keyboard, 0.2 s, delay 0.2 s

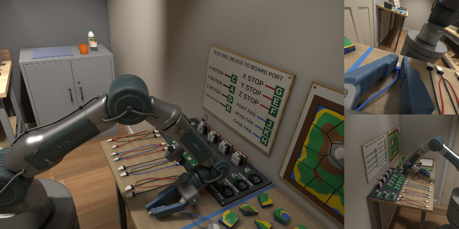R -38 606 475, -83 35 -44, -47 0 88, 10. Base. Camera 628, 2 49 87, 100 -5 0

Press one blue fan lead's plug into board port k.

> x4
